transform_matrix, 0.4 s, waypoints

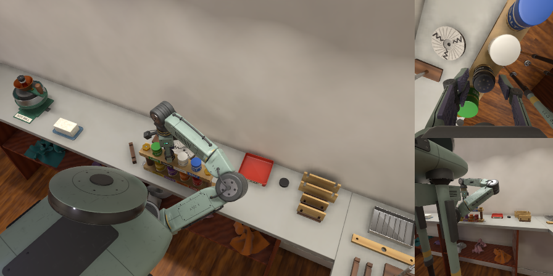R 524 162 180, 0 0 -100, -72 -70 0, 56. Base. Camera -24 -518 1405, 46 39 -80, 64 -77 -1
matrix: 0.697 -0.717 -0.004 0.524 -0.717 -0.697 -0.001 0.162 -0.001 0.004 -1.000 0.180; gripper: 0.056
base: 0.000 0.000 0.000

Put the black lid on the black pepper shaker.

matrix: 0.697 -0.717 -0.002 0.531 -0.717 -0.697 -0.002 0.153 0.000 0.003 -1.000 0.209
